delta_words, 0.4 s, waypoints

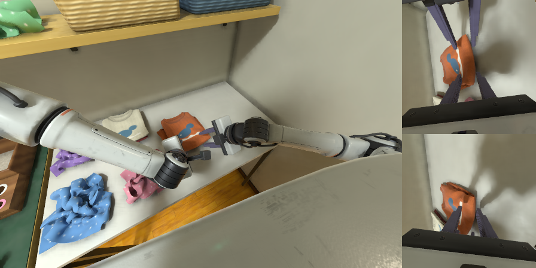R 16 472 342, -51 74 44, 36 64 -67, 44. L -78 473 292, -5 74 67, 36 64 -68, 45. Base. Head -20 52. Camera 1310, 0 79 61, 100 0 0

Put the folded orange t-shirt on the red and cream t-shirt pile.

R right 29 up 57 near 40 tipnear 4 tipright 2 open 8 L right 17 up 57 near 45 tipnear 3 tipright 2 open 7 B500500500
